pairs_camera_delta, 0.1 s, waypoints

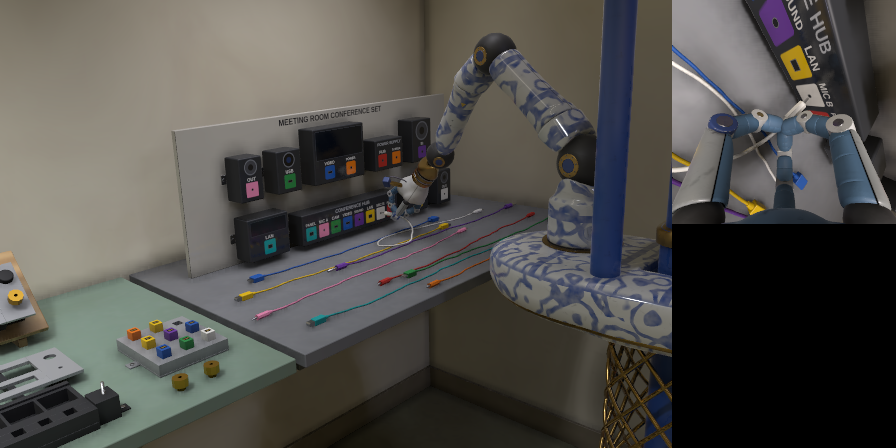R 170 -28 1897, -42 62 66, 34 -57 75, 0, tips 0 -9 134, 4 2 131, -7 5 134. Base. Camera 526, -5 -96 -26

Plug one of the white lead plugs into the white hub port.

position x=-2 y=+1 z=+4 rotation rx=+0.1 ry=-0.5 rz=+0.0 thumb thumb_x=+0 thumb_y=+11 thumb_z=-8 index index_x=-11 index_y=-6 index_z=-8 middle middle_x=+14 middle_y=-9 middle_z=-12 | base forward=+0 left=+1 turn_left=-0.1
